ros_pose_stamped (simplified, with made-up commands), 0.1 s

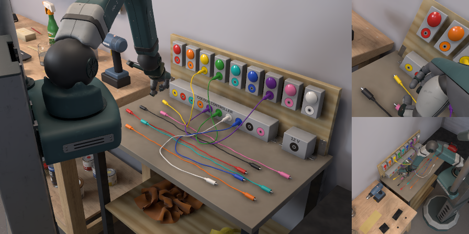R 431 431 953, -10 21 -97, 87 50 2, 7, tips 18 31 107, 18 63 108, 6 43 74. Base. Camera -62 -852 1656, 35 79 -51, 91 -41 -1
pose: {position: {x: 0.4313, y: 0.4306, z: 0.9530}, orientation: {x: -0.496, y: -0.861, z: -0.066, w: 0.095}}
gripper: {position: 0.0074}
thumb: {thumb_x: 0.0178, thumb_y: 0.0308, thumb_z: 0.1066}
index: {index_x: 0.0178, index_y: 0.0633, index_z: 0.1076}
middle: {middle_x: 0.0058, middle_y: 0.0431, middle_z: 0.0744}
base: {forward: 0.0000, left: 0.0000, turn_left: 0.000}

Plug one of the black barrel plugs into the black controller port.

pose: {position: {x: 0.4050, y: 0.4660, z: 0.9179}, orientation: {x: -0.538, y: -0.820, z: -0.113, w: 0.163}}
gripper: {position: 0.0073}
thumb: {thumb_x: 0.0176, thumb_y: 0.0309, thumb_z: 0.1066}
index: {index_x: 0.0176, index_y: 0.0633, index_z: 0.1073}
middle: {middle_x: 0.0057, middle_y: 0.0433, middle_z: 0.0747}
